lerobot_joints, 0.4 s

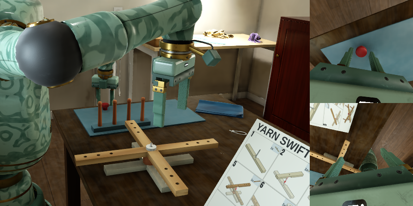R joints 138 74 -113 114 -118 122 -142, 419 -379 318, 0 -1 -100, -66 -75 1, 110. L joints 30 80 -44 110 96 -85 -59, 381 442 45, 0 1 -100, 93 -37 0, 48. Torso joints 270. Base. Camera 194 -1036 585, 26 90 -34, 97 -25 5
{"right_j1.pos": 137.6, "right_j2.pos": 74.1, "right_j3.pos": -112.5, "right_j4.pos": 113.9, "right_j5.pos": -118.0, "right_j6.pos": 122.4, "right_j7.pos": -141.8, "right_grip.pos": 100, "left_j1.pos": 29.9, "left_j2.pos": 79.7, "left_j3.pos": -43.8, "left_j4.pos": 109.9, "left_j5.pos": 96.0, "left_j6.pos": -84.7, "left_j7.pos": -58.6, "left_grip.pos": 43, "t1.pos": 269.9, "forward.pos": 0.0, "left.pos": 0.0, "turn_left.pos": 0.0}

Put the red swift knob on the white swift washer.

{"right_j1.pos": 137.6, "right_j2.pos": 74.1, "right_j3.pos": -112.5, "right_j4.pos": 113.9, "right_j5.pos": -118.0, "right_j6.pos": 122.4, "right_j7.pos": -141.8, "right_grip.pos": 100, "left_j1.pos": 28.8, "left_j2.pos": 78.1, "left_j3.pos": -44.4, "left_j4.pos": 108.3, "left_j5.pos": 93.4, "left_j6.pos": -82.8, "left_j7.pos": -59.5, "left_grip.pos": 43, "t1.pos": 269.9, "forward.pos": 0.0, "left.pos": 0.0, "turn_left.pos": 0.0}
